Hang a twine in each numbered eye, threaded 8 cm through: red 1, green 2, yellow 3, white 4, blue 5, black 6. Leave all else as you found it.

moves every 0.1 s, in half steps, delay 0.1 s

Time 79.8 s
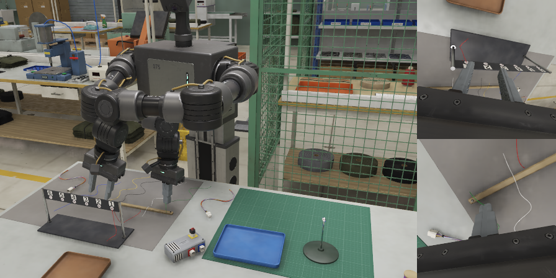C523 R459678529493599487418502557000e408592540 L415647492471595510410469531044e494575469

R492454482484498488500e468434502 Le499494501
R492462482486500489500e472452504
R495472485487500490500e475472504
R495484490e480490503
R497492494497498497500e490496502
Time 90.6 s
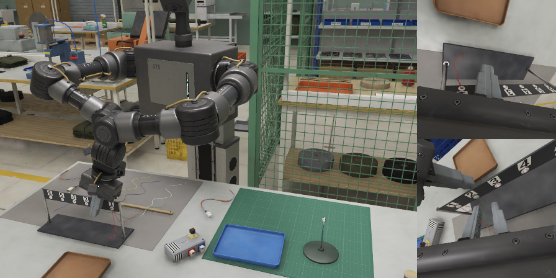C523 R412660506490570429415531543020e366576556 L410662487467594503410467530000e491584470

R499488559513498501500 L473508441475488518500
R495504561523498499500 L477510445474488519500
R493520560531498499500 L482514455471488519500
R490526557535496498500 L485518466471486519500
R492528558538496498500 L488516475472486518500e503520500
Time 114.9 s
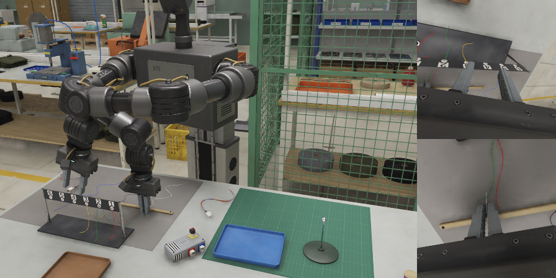C523 R441687526500600500406500533001e391587543 L394647499471595510410469531044e473574480

hold
hold
R499496501
R499488501
R501474501
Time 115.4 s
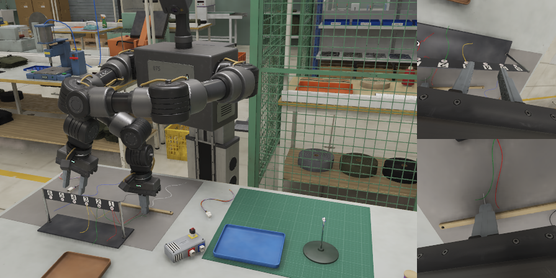C523 R441686526500600500406500533000e391587543 L394647499471595510410469531044e473574480

R502462504497500500500
R503450506491500497500
R504444504484500496500
R501444499479500496500
R500454492479500496500
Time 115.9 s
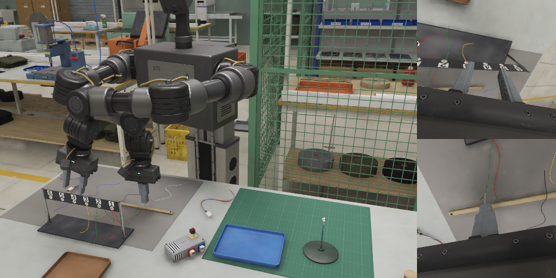C523 R441675527502600492406504533000e388580544 L394647499471595510410469531044e473574480

R498464487482500496500
R498474487484500496500
R500482492
R500492497496500499500
R500498500
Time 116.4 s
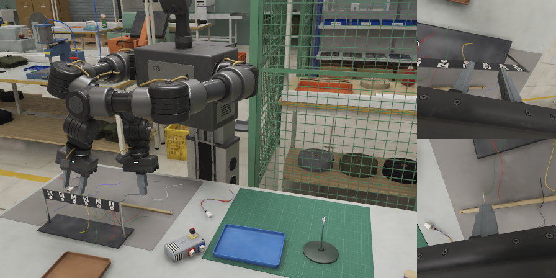C523 R441668525504598479406511532000e384574546 L394647499471595510410469531044e473574480

hold
hold
hold
hold
hold
R486488498496498499500
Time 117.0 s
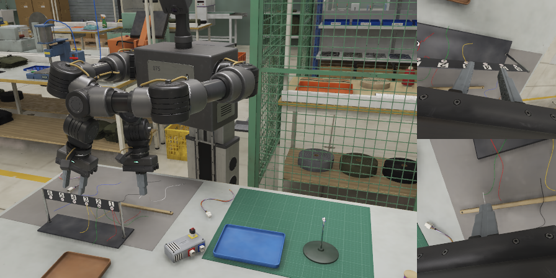C523 R441668525504598479406511532000e384574546 L394647499471595510410469531044e473574480

R470474494491498497500
R454462490487496493500
R447456489484494493500e426468543
R436454489481492491500
R426454488479492491500
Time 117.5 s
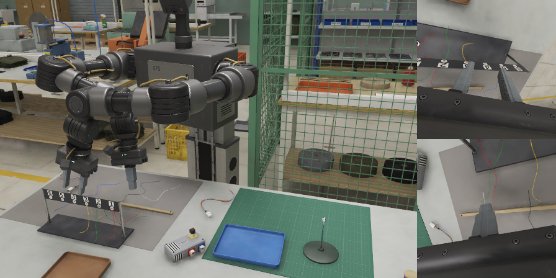C523 R432660523509595470405517527000e373569552 L394647499471595510410469531044e473574480

R416470490477492489500
R413486490477492489500
R408508493476492488500
R409518494476492488500
R415524497479494491500
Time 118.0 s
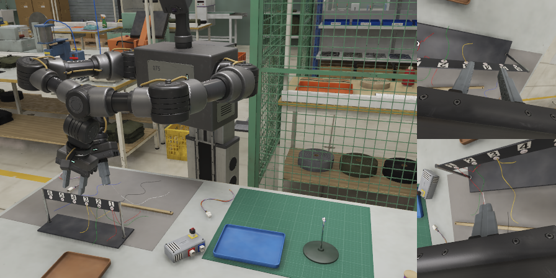C523 R410656520520586453406531516000e346574575 L394647499471595510410469531044e473574480

R425522495480494492500
R447518489486494495500e467538570
R464516483490496496500
R481510479
R490508482
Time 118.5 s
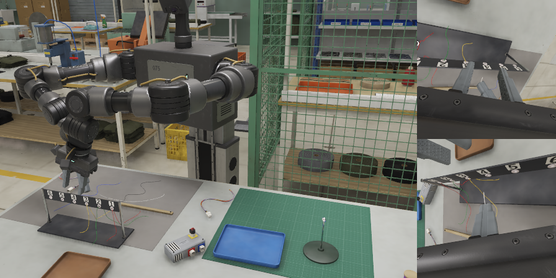C523 R396661517527578444408537507000e333586597 L394647499471595510410469531044e473574480

hold
hold
hold
R501500499
hold
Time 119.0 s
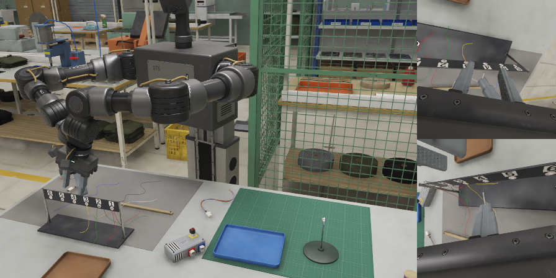C523 R395661516527578443408538507000e333588597 L394647499471595510410469531044e473574480

hold
hold
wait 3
R498502496
R497506492
R497508489
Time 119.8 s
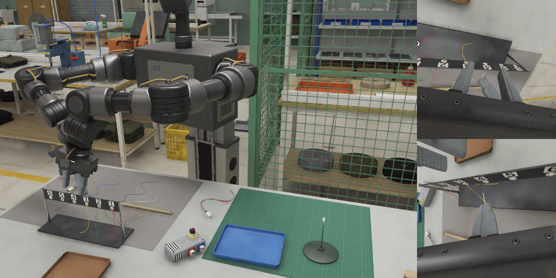C523 R395661515527578443408537507000e333588596 L394647499471595510410469531044e473574480

R495508487
R494506489
R495504490
R497502494
R498502496
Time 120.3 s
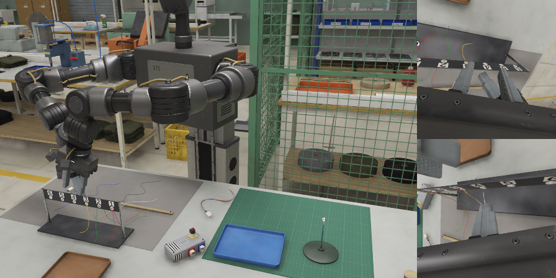C523 R394663512527578443408538507000e334589595 L394647499471595510410469531044e473574480

hold
hold
hold
hold
hold
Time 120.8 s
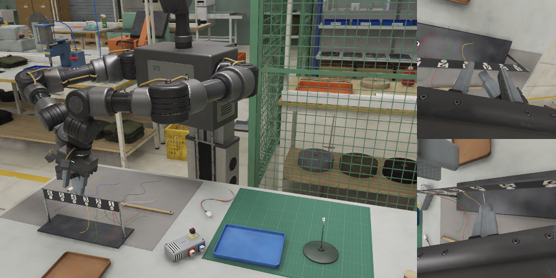C523 R393663512527578443408538507000e334589595 L394647499471595510410469531044e473574480

hold
R500498500
R500498497
R498498496
R498498496
R498498496
R498498493 L500502500500500500478
R497496492 L499508501
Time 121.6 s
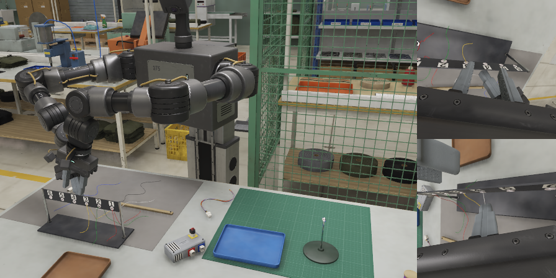C523 R393663511527578443408538507000e334589594 L394647499471595510410469531044e473574480

R498496490 L494518503
R497494489 L492528503
R497494486 L489534503
L487538505
R498500496 L487538505
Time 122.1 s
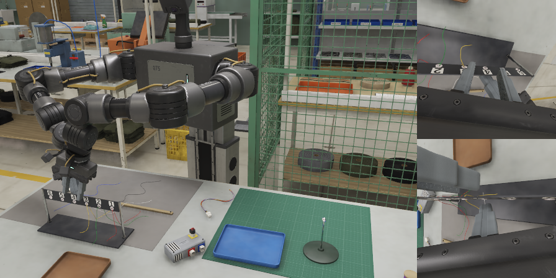C523 R392662508527578443408538507000e335588593 L392653499471595510410470532033e471577481

L490534505
L492528503
L493520502
L496514502
L497506500
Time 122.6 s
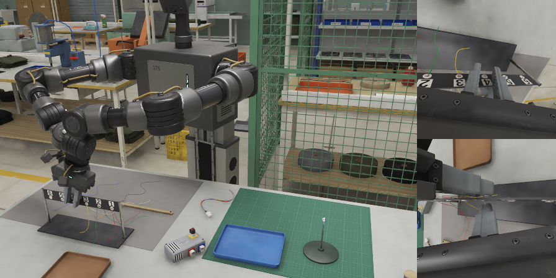C523 R392662508527578443408538507000e335588593 L389660500471595510410469531022e469583483

hold
hold
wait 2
L503500503
L503500506500500500478
hold
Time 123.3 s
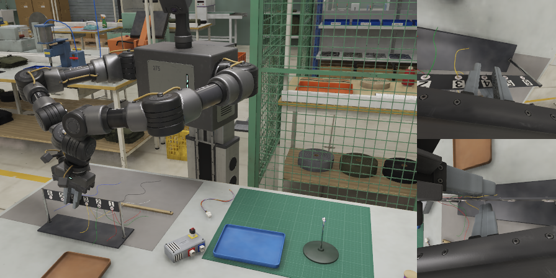C523 R392662508527578443408538507000e335588593 L389661501471595510410469532022e468583483

hold
hold
R500498500500500500512
hold
hold
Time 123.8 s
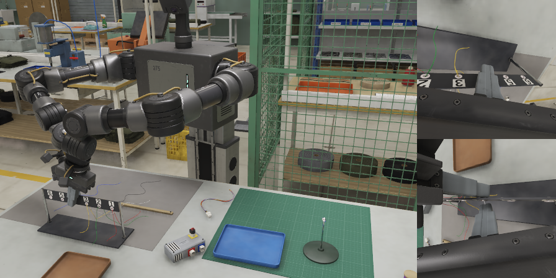C523 R392662508527578443408538507000e335588593 L389661501471595510410469531000e468583483

hold
R501500501500500500508 L499498499
R502496510 L497500492499498501500
R501490520 L495502485497498503500
R501482531 L492504473496498504500
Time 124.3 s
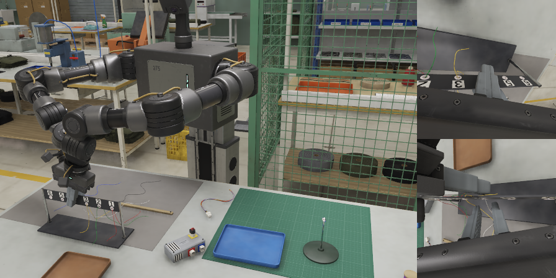C523 R392661509527578443408538507020e335588593 L389661500471595509410469531000e468583483

R501478542 L488504464495498506500
R499478551501504501500 L483506451490496507500
R492482553504506504500e488470527 L481510444488494510500
R480498547510514507500 L481520444486492512500
R467514541513520510500 L484530450483492512500
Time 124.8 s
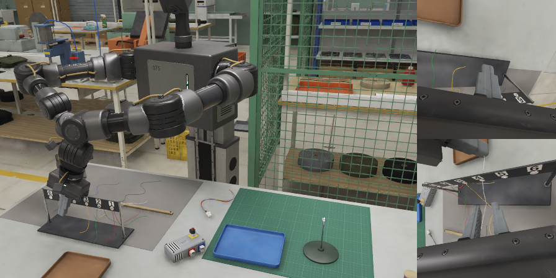C523 R391657520524579444407536511020e332584600 L385663489464593501411466530000e469584482

R460528534517526511500 L486540459482492513500
R457532531519528512500 L488546466482492513500
R456532530519528515500 L489546476485494513500
R456532530519528515500 L492538482488494510500
R456530530517530514500 L495526487490496507500
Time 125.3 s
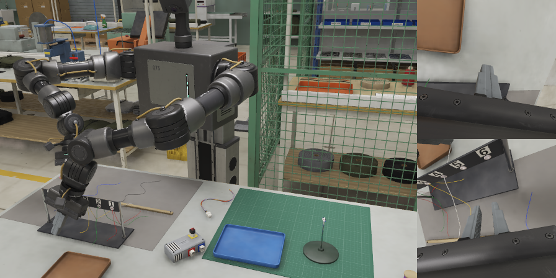C523 R381663529504588453409523536020e332580598 L382673480456589487413461530000e471592482

R454530531517530514500 L497518492493496504500
R458528529517526514500 L498510496496498504500
R463526528516524512500e517490464 L500504500499500501520
R468522522513520510500e513492469
R474518519512518508500 L500498500500500500500
